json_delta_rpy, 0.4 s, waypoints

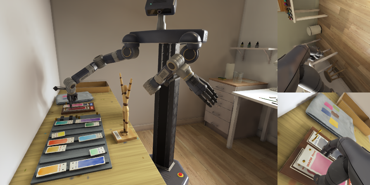R 305 -643 60, -2 -2 -100, -61 -79 3, 51, tips 15 13 125, 24 79 126, 7 79 125, -10 41 62, -21 40 56. L 199 341 276, -70 29 -65, -58 -76 29, 96, tips 15 12 123, 21 -106 124, 4 -106 125, -13 -107 122, -28 -104 102. Base. Camera 1071 516 533, -80 -53 -27, -55 83 1

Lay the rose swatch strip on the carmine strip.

{"right": {"position": {"x": -0.9, "y": 0.1, "z": -5.3}, "rotation": {"roll": 0.1, "pitch": -0.1, "yaw": 0.6}, "grip": 0.38, "thumb": {"thumb_x": -0.1, "thumb_y": 3.7, "thumb_z": -1.2}, "index": {"index_x": -0.1, "index_y": -1.9, "index_z": -0.1}, "middle": {"middle_x": -0.1, "middle_y": -1.6, "middle_z": 0.4}, "ring": {"ring_x": -0.2, "ring_y": 0.5, "ring_z": 0.6}, "little": {"little_x": 0.4, "little_y": 0.1, "little_z": -0.1}}, "left": {"position": {"x": 0.7, "y": 0.2, "z": 0.1}, "rotation": {"roll": -0.1, "pitch": -0.1, "yaw": -0.2}}, "base": {"forward": -0.2, "left": -0.2, "turn_left": 0.0}}
